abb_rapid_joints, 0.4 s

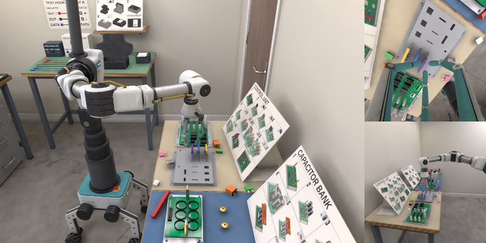R joints 111 52 -107 89 -81 86 32, 574 -260 95, 0 -1 -100, -100 -6 0, 24, tips 0 -19 199, 16 9 199, -16 9 199. Torso joints 287. Base. Camera 653 -1262 799, -10 86 -51, 99 11 -2
MoveAbsJ [110.5,52.1,-107.1,89.2,-81.1,85.7,31.8], vmax, fine, tool0;
g_MoveTo 24.3;
Set_thumb [0.0,-18.9,199.3];
Set_index [15.9,9.1,199.3];
Set_middle [-15.9,9.1,199.3];
Set_torso [287.1];
Set_base [0.0,0.0,0.0];

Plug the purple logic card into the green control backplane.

MoveAbsJ [109.9,50.1,-109.3,85.5,-78.5,85.9,29.4], vmax, fine, tool0;
Set_thumb [0.0,-19.2,199.4];
Set_index [16.3,9.3,199.4];
Set_middle [-16.3,9.3,199.4];
Set_base [0.0,0.2,0.0];
